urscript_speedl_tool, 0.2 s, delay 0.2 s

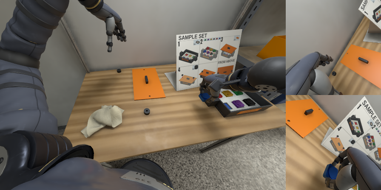R 276 320 279, 13 99 3, -14 -1 99, 22, tips 15 21 124, 14 71 125, 7 44 64, -10 41 57, -21 41 52. L -109 159 434, 0 100 0, -34 0 -94, 96, tips 15 12 123, 21 -106 124, 4 -106 125, -13 -107 122, -28 -104 102. Base. Head 20 49. Camera 426, 0 75 66, 100 0 0

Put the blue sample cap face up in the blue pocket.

speedl(in_tool([-0.229, -0.033, 0.058, -0.01, 0.03, -0.08]), a=5) # right
rq_move(238) # right
set_thumb([0.000, 0.000, 0.000]) # right
set_index([0.000, 0.000, 0.000]) # right
set_middle([0.000, 0.000, 0.000]) # right
set_ring([0.002, 0.012, -0.007]) # right
set_little([-0.002, 0.005, -0.004]) # right
speedl(in_tool([0.000, 0.000, 0.000, 0.00, 0.00, 0.00]), a=5) # left
rq_move(0) # left
set_thumb([0.000, 0.000, 0.000]) # left
set_index([0.000, 0.000, 0.000]) # left
set_middle([0.000, 0.000, 0.000]) # left
set_ring([0.000, 0.000, 0.000]) # left
set_little([0.000, 0.000, 0.000]) # left
set_base([0.000, 0.000, 0.00])
set_head([0.00, 0.00])
